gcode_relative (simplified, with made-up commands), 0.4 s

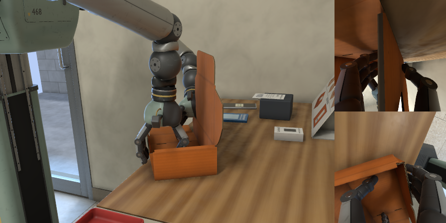R 493 -84 808, -9 -3 -100, -96 -27 9, 60, tips 0 -37 144, 23 40 147, 0 40 147, -23 40 147. L 514 110 800, 21 -81 -55, 98 17 13, 53, tips 0 35 145, 23 -35 146, 0 -36 146, -23 -36 146. Base. Camera 793 -760 1135, -36 89 -28, 93 37 -5

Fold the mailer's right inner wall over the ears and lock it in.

T1 G91 G1 X0.0 Y7.0 Z1.0 A-0.5 B0.8 C-9.4 S59.7
T1 M100 (ring) 0.0 -5.6 0.2
T2 G91 G1 X0.0 Y-0.3 Z0.1 A0.0 B0.0 C0.0 S37.2
M100 (base) 0.0 -0.1 0.0
